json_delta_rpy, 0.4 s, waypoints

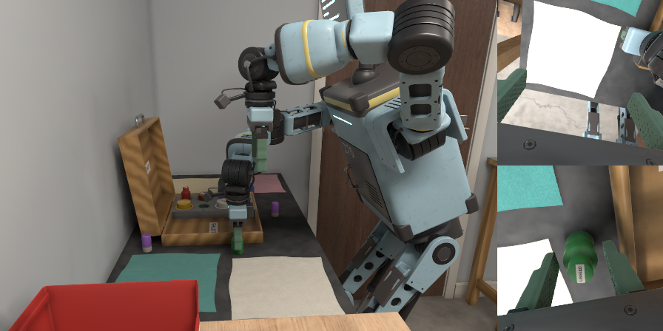R 490 145 839, 0 -1 -100, 0 -100 1, 49. L 446 288 1121, 0 0 -100, 0 -100 0, 110. Base. Camera 526 1061 1332, -7 -96 -28, -100 7 0

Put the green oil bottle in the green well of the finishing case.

{"right": {"position": {"x": -0.1, "y": 0.0, "z": 0.1}, "rotation": {"roll": 0.3, "pitch": 0.0, "yaw": 0.3}, "grip": 0.36}, "left": {"position": {"x": 0.3, "y": -0.1, "z": -0.3}}, "base": {"forward": -0.7, "left": 0.2, "turn_left": 0.0}}
